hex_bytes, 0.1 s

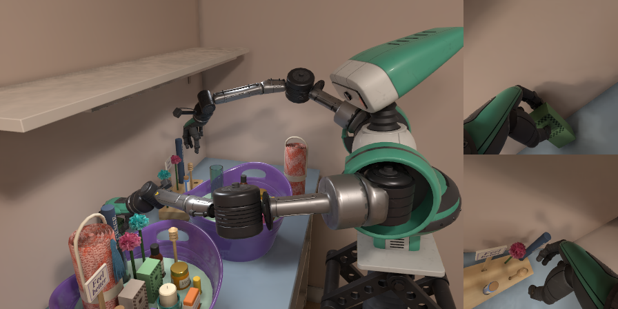R -160 460 1237, 0 100 1, -52 0 85, 48, tips 15 15 125, 24 78 126, 6 78 126, -10 40 66, -22 39 60. L -367 583 896, -34 93 13, 86 36 -35, 30, tips 15 -24 124, 23 -69 125, 7 -69 125, -10 -40 63, -21 -40 57. Base. Camera 684, -1 37 93, 100 2 0

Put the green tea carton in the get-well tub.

8008008008008008008088008008008008008008008008008008008008008008007FE7F07CD800800800D748008008008008008008008008008008008008018067F1800800800
